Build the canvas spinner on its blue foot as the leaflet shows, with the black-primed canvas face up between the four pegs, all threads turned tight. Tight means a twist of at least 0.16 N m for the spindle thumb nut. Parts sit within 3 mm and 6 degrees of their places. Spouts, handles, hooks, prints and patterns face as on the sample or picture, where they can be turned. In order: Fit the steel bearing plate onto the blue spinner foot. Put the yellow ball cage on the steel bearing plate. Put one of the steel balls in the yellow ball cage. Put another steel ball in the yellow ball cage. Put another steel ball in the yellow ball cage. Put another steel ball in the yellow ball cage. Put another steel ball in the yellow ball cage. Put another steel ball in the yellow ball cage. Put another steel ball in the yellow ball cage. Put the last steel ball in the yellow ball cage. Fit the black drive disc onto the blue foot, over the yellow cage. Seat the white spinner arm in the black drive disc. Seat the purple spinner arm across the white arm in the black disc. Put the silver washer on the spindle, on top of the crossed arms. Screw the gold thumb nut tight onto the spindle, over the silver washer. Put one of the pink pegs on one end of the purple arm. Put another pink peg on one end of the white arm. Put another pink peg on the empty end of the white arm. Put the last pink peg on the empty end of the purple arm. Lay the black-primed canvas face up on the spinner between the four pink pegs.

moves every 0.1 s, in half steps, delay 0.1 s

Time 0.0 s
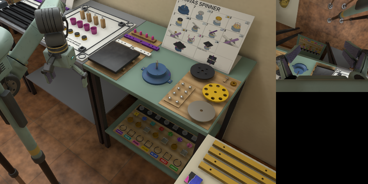C545 R436646410500600500404500527120e408617490

hold
B501499499
B503495496
B505489492
B508483487
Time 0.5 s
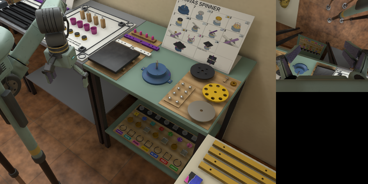C545 R438646410500600500404500527120e409617490

B511478483
B513474480
B516469476
B517465473
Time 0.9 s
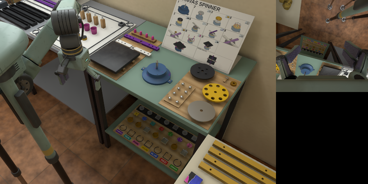C545 R450646407500600500405500533120e425617488

B518463472
B519461470
B520459468
B521457467
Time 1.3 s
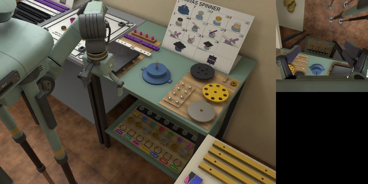C545 R471646400500600500409500541120e452617484

B521457467
B520458468
B520459468
B519460469
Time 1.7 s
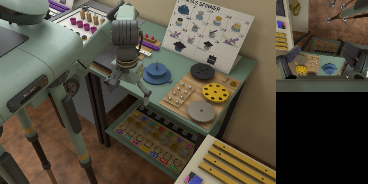C545 R493646391500600500413500550120e482617476

B518463471
B517466474
B515470477
B513474480
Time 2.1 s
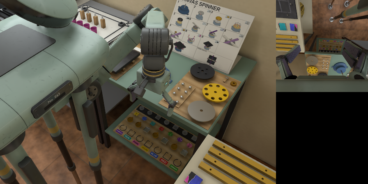C545 R512647381500600500418500557120e509617467

B511479483
B508484487
B506489491
B503494496
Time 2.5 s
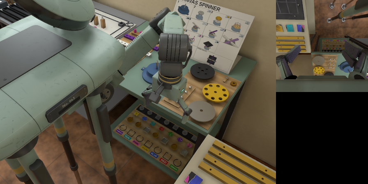C545 R521647375500600500421500561120e524617460

hold
hold
hold
hold
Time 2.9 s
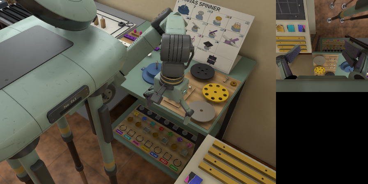C545 R522646375500600500421500561120e526617459

R504498502500498500500
R511490514500486500500
R521484527500472500500
R532488536500464500500
